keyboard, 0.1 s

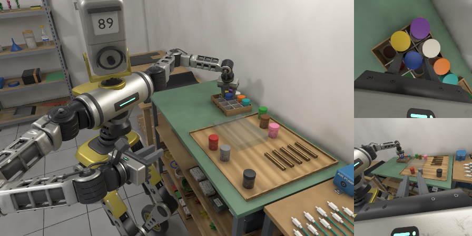R -82 437 553, 61 17 77, 79 0 -62, 21. L 272 644 1312, 16 94 30, 89 0 -46, 52. Base. Camera 705, -2 51 86, 100 5 0

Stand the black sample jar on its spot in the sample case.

L> r8 z6
